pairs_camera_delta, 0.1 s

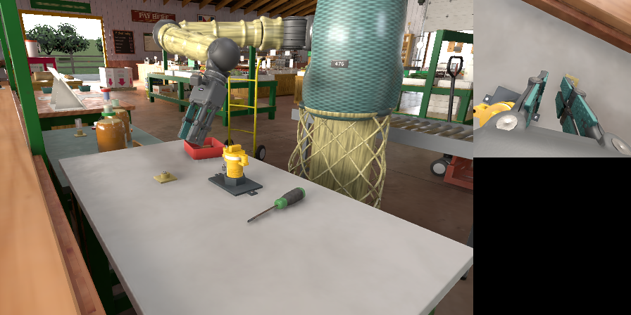R -116 -58 781, -36 93 -4, -70 -24 68, 26. Camera 331, 2 -95 -32

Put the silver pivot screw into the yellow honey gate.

position x=-40 y=+25 z=+14 rotation rx=+1.1 ry=-2.9 rz=-2.2
